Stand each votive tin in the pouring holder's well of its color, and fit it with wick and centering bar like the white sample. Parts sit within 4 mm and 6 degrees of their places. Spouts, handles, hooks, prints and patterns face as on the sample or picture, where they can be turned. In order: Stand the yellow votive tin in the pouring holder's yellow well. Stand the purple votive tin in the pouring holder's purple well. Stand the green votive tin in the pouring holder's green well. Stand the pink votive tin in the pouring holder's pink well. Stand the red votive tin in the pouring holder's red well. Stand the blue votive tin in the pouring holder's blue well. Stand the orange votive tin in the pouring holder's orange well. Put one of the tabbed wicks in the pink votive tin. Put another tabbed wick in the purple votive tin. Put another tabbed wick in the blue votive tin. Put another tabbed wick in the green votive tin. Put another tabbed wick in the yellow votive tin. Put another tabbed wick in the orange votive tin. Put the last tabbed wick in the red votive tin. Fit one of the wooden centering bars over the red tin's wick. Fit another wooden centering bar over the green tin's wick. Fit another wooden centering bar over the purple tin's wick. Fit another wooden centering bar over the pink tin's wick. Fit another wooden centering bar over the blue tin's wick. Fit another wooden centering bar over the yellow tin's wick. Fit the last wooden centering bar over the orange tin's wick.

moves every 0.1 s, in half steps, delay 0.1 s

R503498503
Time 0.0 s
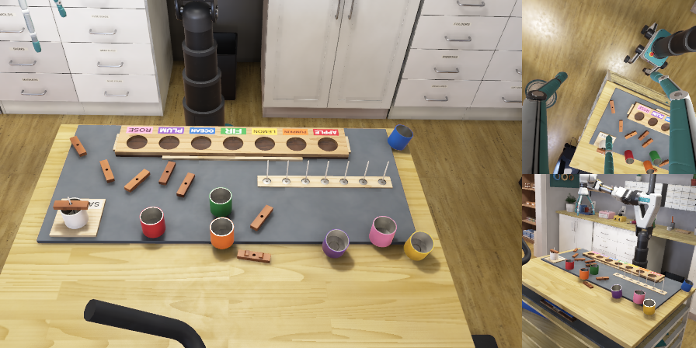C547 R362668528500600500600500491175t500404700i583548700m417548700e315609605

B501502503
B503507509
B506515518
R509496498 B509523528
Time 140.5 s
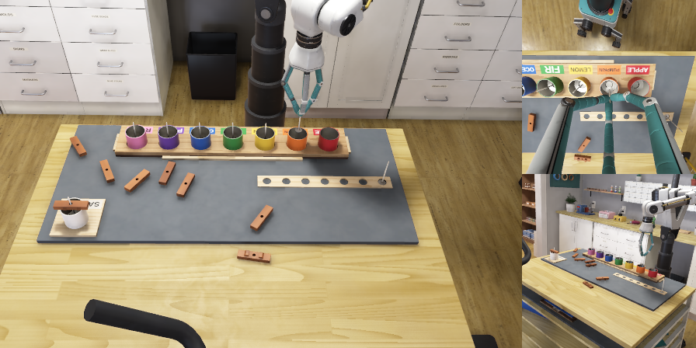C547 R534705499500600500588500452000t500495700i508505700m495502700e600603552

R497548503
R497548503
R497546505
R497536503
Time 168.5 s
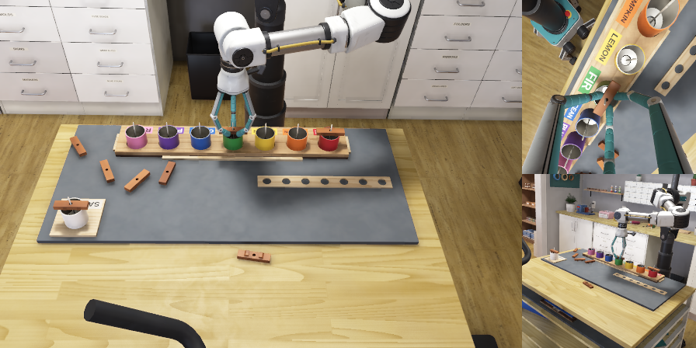C547 R491722496500600500504500400021t500481700i513509699m486509699e578642512

R497498503t500501500i499499500m501500500
Rt500499500i501500500m499500500
Rt500498500i501501500m498500500
Rt500498500i502501500m497501500
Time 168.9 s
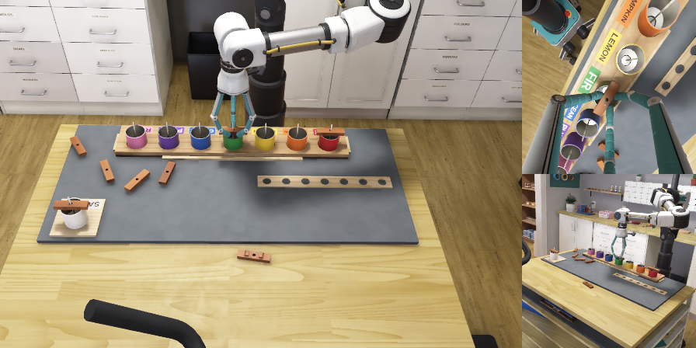C547 R490722496500600500505500400023t500480700i513510700m486510699e578642512

Rt500498500i503501500
Rt500495500i508503500m494503500
Rt500496500
Rm496502500
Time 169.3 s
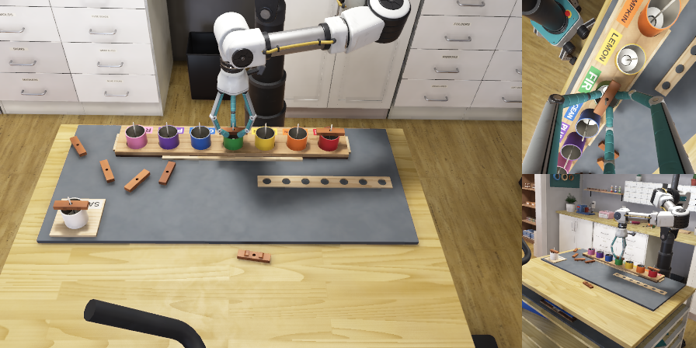C547 R490722497500600500504500400031t500476700i517512700m482512699e578642512

Ri503501500m498500500
Ri502500500
hold
Ri500499500
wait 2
R500490502
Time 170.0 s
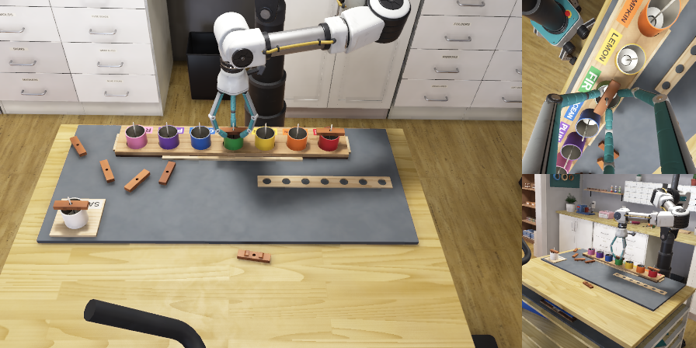C547 R490722497500600500504500400039t500474700i523513700m478513699e578642512

R500472502
R498454501
R492442500500498500500
R479444493500490500500
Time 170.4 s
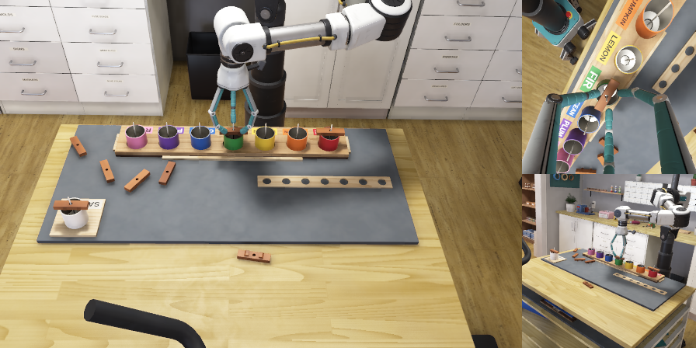C547 R490717496500600500505500400039t500474700i523513700m478513699e579641512

R454458476500478500500
R427476461500468500500t500499500i501501500m498501500
R409494450500460498500
R402506447500456500500
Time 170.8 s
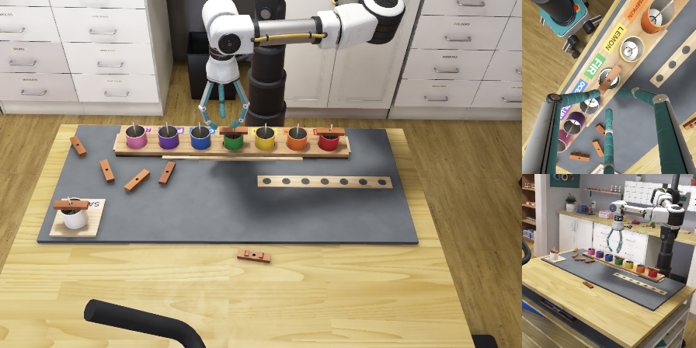C547 R482711492500600500518500402041t500473700i523513700m477513699e573639506

R400514446500454500500
R402516447500454500500
R400518446498454500500
R400518446498454500500
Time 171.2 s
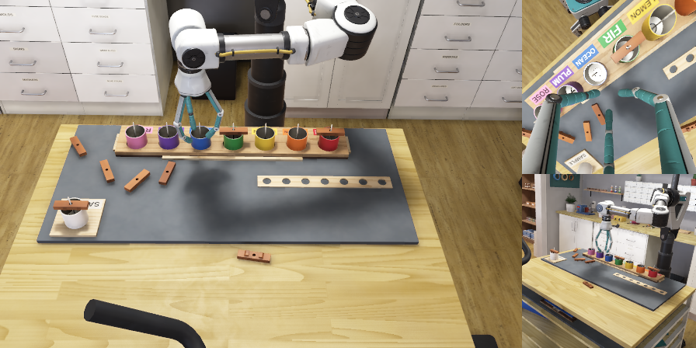C547 R466713482500600501544501410042t500473700i524514700m476514699e556642494

R400518446498454501500
R400518446498454501500
R400520446498454501500
R402522447498456501500
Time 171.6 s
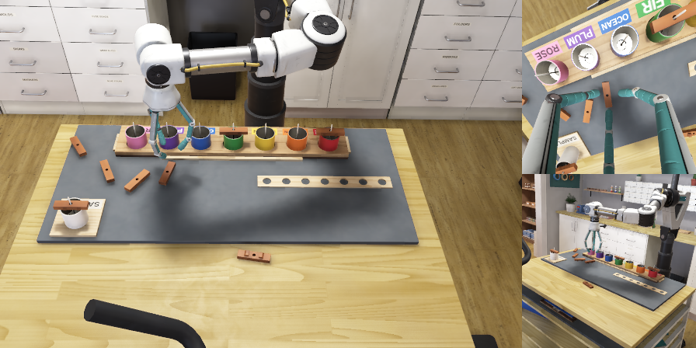C547 R449717472500600501567500425042t500473700i524514700m476514699e539644487

R409528450498458501500
R424532458498464501500
R445534472500474502500
R469528484500484502500
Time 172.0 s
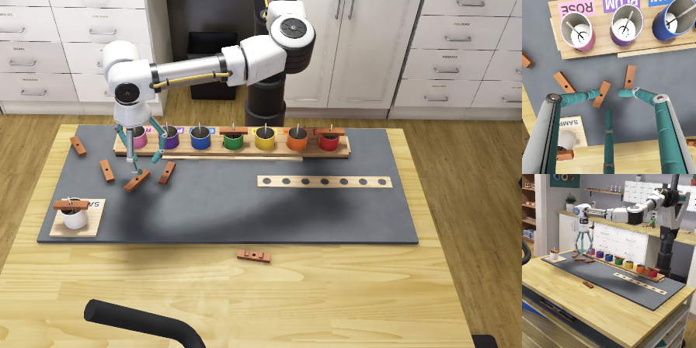C547 R434723463500600501582500443042t500473700i524514700m476514699e523644482

R485516494
hold
hold
hold
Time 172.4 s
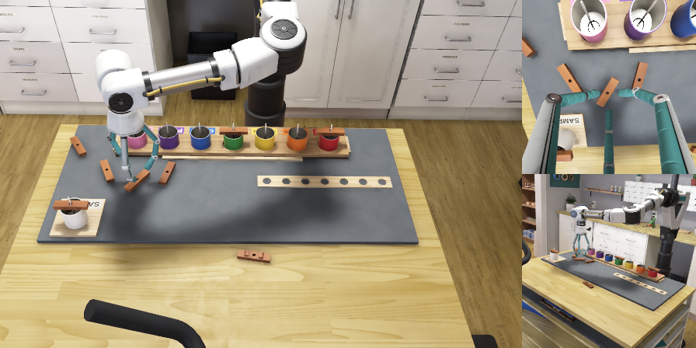C547 R430726462500600501585501447042t500473700i524514700m476514699e518645482

R501498502
hold
R501508502
R501518502499500498500
R501530502
R500536502
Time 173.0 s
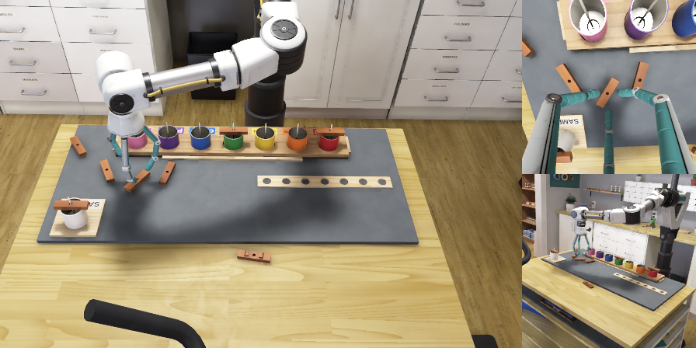C547 R431727461500600500585500447042t500473700i524514700m476514699e518645482

R500536502
R501532502t500503500i498499500m501499500
R501522502t500509500i493496500m506496500
Rt500513500i489494500m510494500
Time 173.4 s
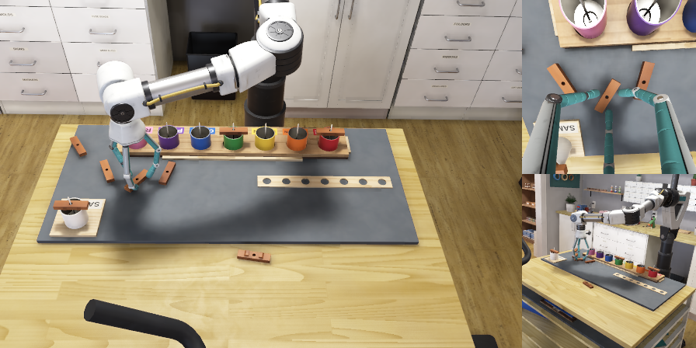C547 R431734461501600500585499447041t500474700i524513700m476514699e517646482

Rt500506500i495497500m510495500
Rt500501499i500500499m505497500
Rt500505499i497498499m502498499
Rt500509497i491494497m506495497
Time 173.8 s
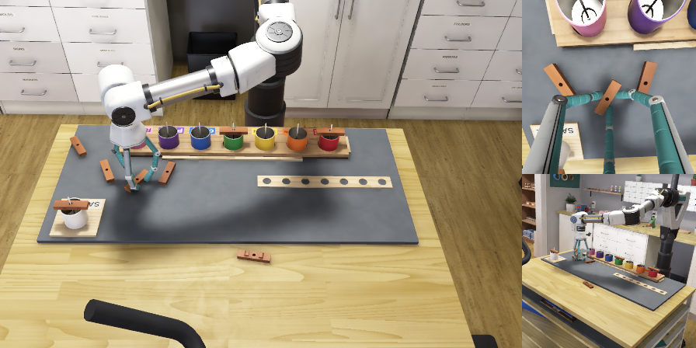C547 R431735461500600500585500447026t500480700i517511700m484510700e517646482

Rt500510498m507495497
hold
R501496504
R501492504
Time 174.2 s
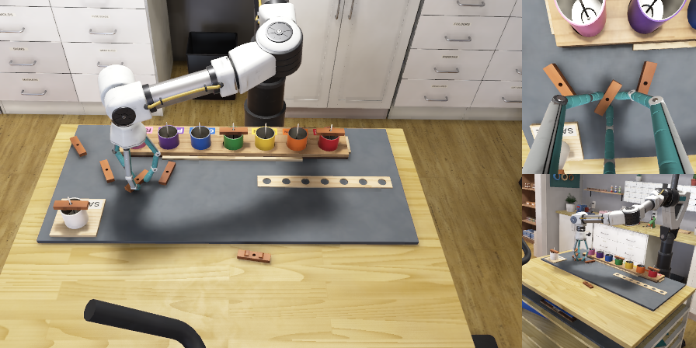C547 R431735461500600500585500447023t500482700i515511699m485510699e517646482

R501476502
R500456502
R501430504500502500500
R502408509500506500500
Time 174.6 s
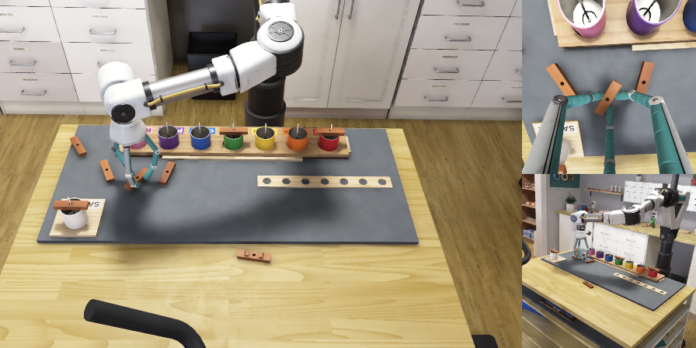C547 R431732461500600500585500447023t500482700i515511699m485511699e517646482

R507392520500516500500
R512386534500526500500
R519406546500534500500
R524434553500542500500
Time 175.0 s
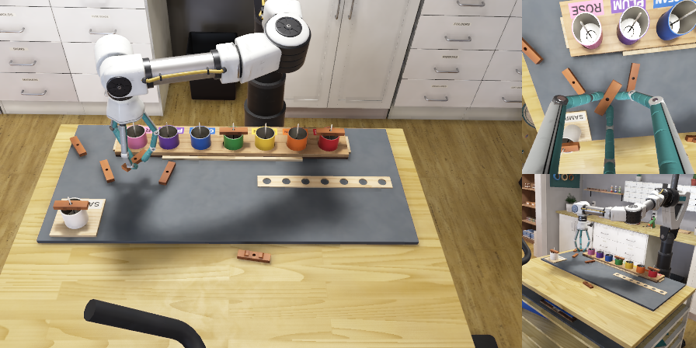C547 R432716464500600500581500441023t500482700i515511699m485511699e520643482

R525464556500546498500
R525480558500548498500
R524490560500548498500
R524494560500546500500
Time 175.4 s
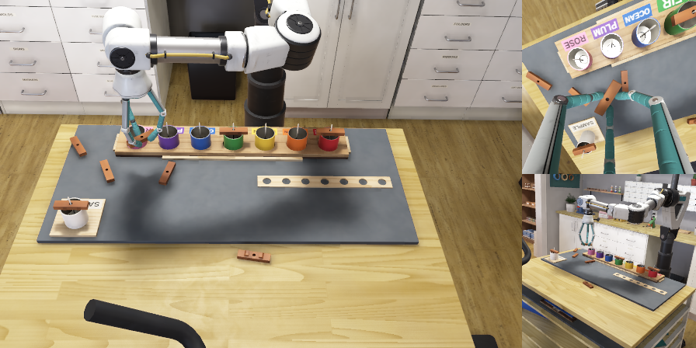C547 R436707473500600500563500422023t500482700i515511699m485511699e525642482

R526494560500546500500
R527494558500546500500
R527496558500548498500
R525498558500548498500
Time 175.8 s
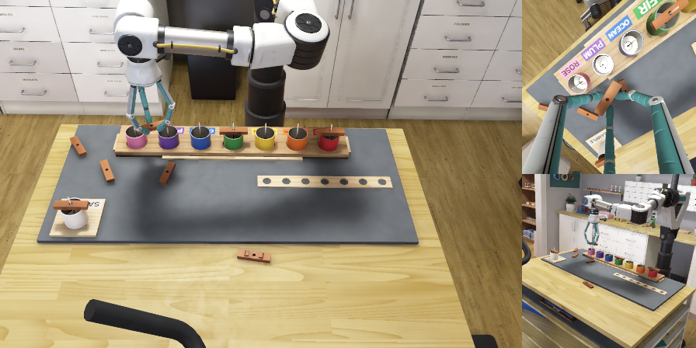C547 R440706482499600499539500408023t500482700i515511699m485511699e530642483

R523502557500546498500
R522508553502542500500
R516516543502532500500
R511524530502522500500
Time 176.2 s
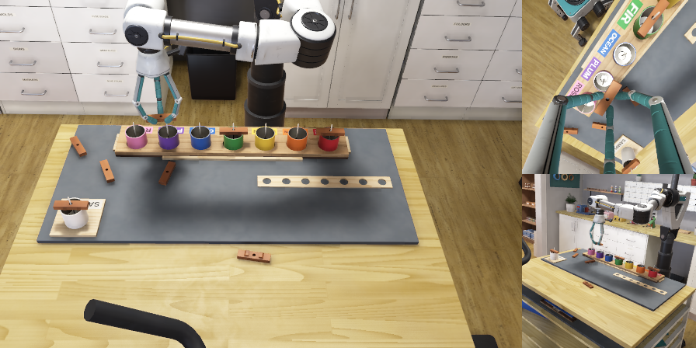C547 R444707492500600499512499401023t500482700i515511699m485511699e533641484

R506520516500512500500
R504512509
hold
hold
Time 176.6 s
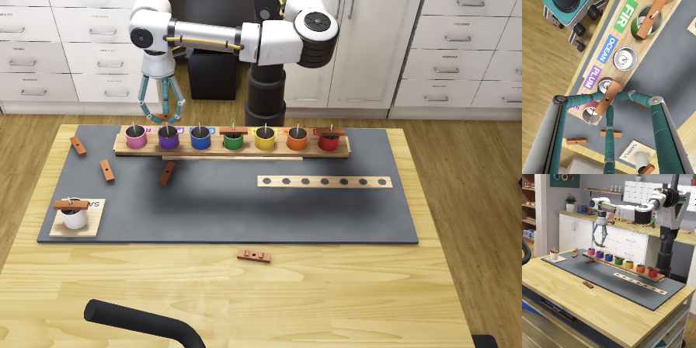C547 R446711495500600500502500400023t500482700i515511699m485511699e535642485

hold
R498502501
R499510504500498498500
R499518506
R499526506
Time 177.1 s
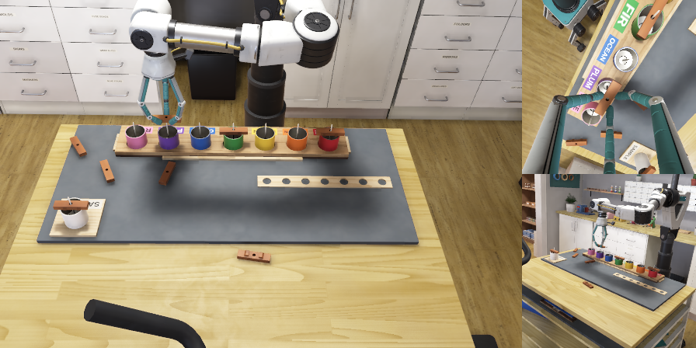C547 R446712496500600500503500400023t500482700i515511699m485511699e535642485

R499530504
R499532504
R499532504
R499528504
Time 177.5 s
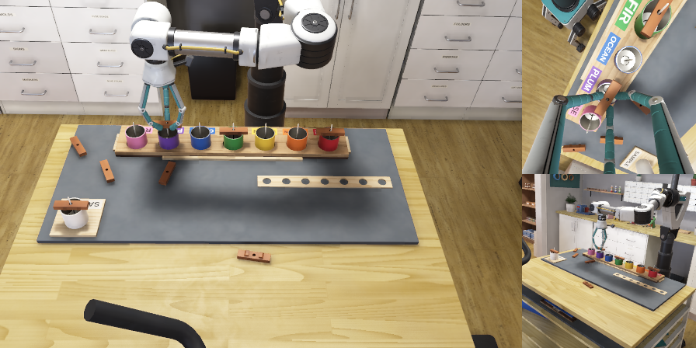C547 R446717496500600500503500400023t500482700i515511699m485511699e534642485

R500522502
R500512502
hold
hold
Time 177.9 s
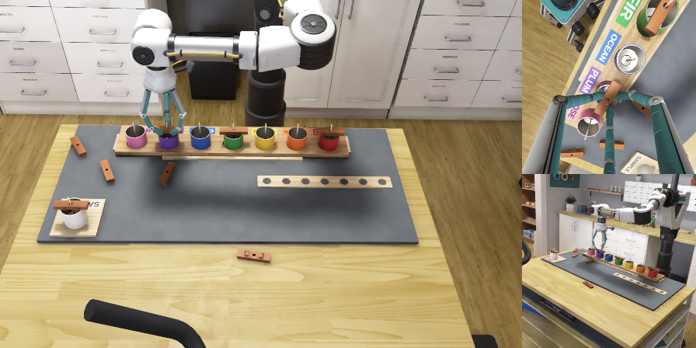C547 R446721496501600500503500400023t500482700i515511699m485511699e534643485

Rt500505499i496496499m504497499
Rt500501500i499499500m501499500
Rt500499500i501500500m499500500
Rt500499500i501501500m498501500
Rt500498500i502501500m498501500
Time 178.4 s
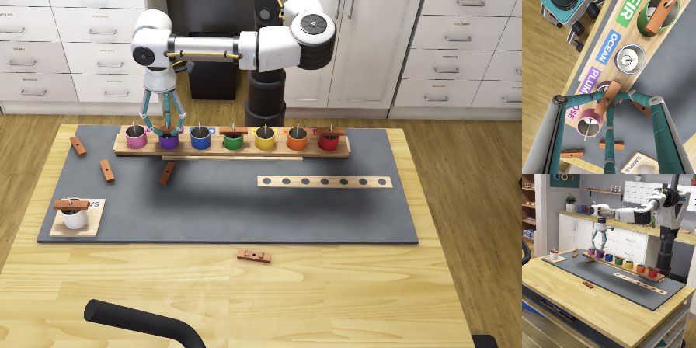C547 R446721496500600500503500400025t500481701i516511700m485511700e534643485

Rt500498500i502501500m497501500
Rt500493499i506503500m494503500
Ri505501500m495501500
Rt500497499
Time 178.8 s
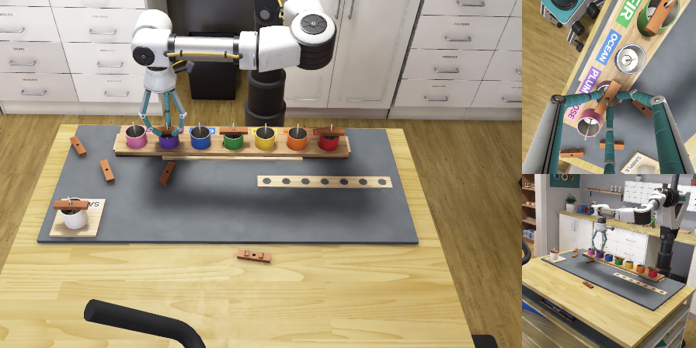C547 R446721496500600500503500400033t500477701i519513700m481513700e534643485

hold
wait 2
R500492502
R500474502
R497454503
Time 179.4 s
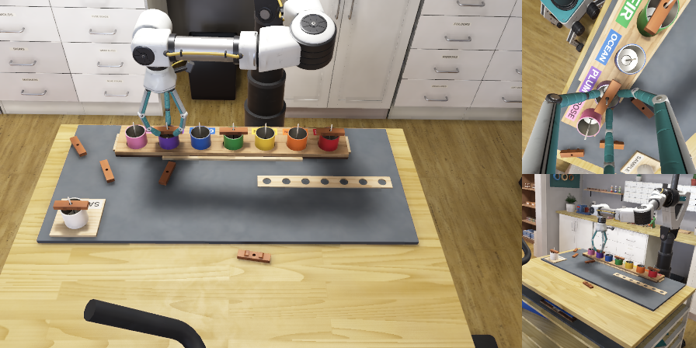C547 R446721496500600500503500400039t500474700i522513700m478513700e534643485

R489442503500504500500
R473444501500512500500
R447460499500524500500
R422480499500536500500t500499500i501500500m499500500
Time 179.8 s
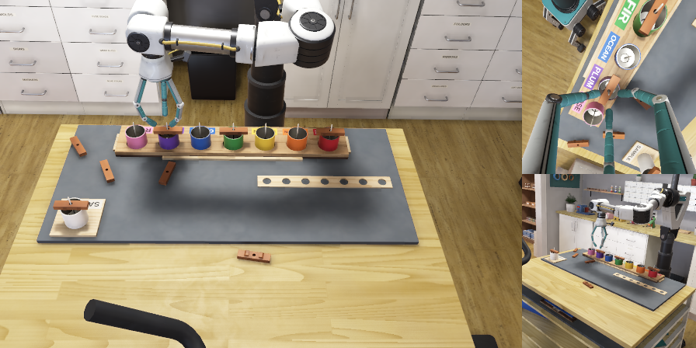C547 R443712496500600500499500400039t500474700i522513700m478513700e533641484

R406498497500544500500
R398508497500546500500
R398514497500546500500
R398516497500546502500
